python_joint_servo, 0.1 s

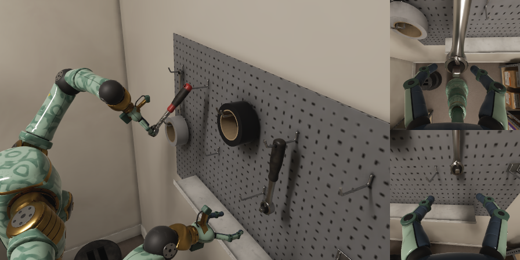R joints 112 101 -93 115 -104 32 -73, 408 -393 1384, 97 8 -22, 9 -100 1, 56, tips 0 -34 97, 0 33 97. L joints 140 21 -98 100 -79 85 -17, 378 5 1444, 60 2 -80, -5 -100 -6, 44, tips 0 27 97, 0 -29 97. Torso joints 586. Camera 92 -812 1896, 42 77 -47, 88 -48 0
right.servo_j([1.961, 1.758, -1.622, 2.001, -1.818, 0.561, -1.272])
right.gripper.move(0.056)
right.move_thumb(0.000, -0.034, 0.097)
right.move_index(0.000, 0.033, 0.097)
left.servo_j([2.450, 0.375, -1.716, 1.749, -1.382, 1.492, -0.299])
left.gripper.move(0.044)
left.move_thumb(0.000, 0.027, 0.097)
left.move_index(0.000, -0.029, 0.097)
torso.move(0.586)

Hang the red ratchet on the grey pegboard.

left.servo_j([2.435, 0.373, -1.730, 1.758, -1.416, 1.470, -0.288])
left.gripper.move(0.032)
left.move_thumb(0.000, 0.024, 0.096)
left.move_index(0.000, -0.017, 0.097)
